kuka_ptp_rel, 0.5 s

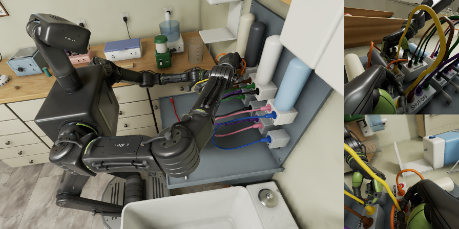R joints 107 22 -99 81 105 -18 -38, 619 79 228, 64 31 -70, 0 91 40, 0, tips 18 35 107, 20 51 108, 7 46 63, -10 43 55, -22 42 51. L joints 39 33 -32 81 -21 33 61, 624 116 137, 69 -68 -23, 1 33 -94, 0, tips 18 -36 107, 19 -51 109, 7 -45 63, -10 -43 55, -22 -42 51. Torso joints 405. Base. Camera 329 -544 676, 2 70 -72, 99 -12 -9

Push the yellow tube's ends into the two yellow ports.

R: PTP_REL {A1 -3.23, A2 -1.61, A3 1.92, A4 -5.08, A5 -0.49, A6 0.28, A7 -4.88}
R: SET_thumb({thumb_x 1.3, thumb_y 8.7, thumb_z -6.1})
R: SET_index({index_x 2.3, index_y -7.2, index_z -7.4})
L: PTP_REL {A1 0.43, A2 -0.42, A3 -0.18, A4 -1.20, A5 -0.03, A6 0.53, A7 -0.05}
L: GRIP(0.1)
SET_base({forward -0.4, left 0.0, turn_left 0.00})
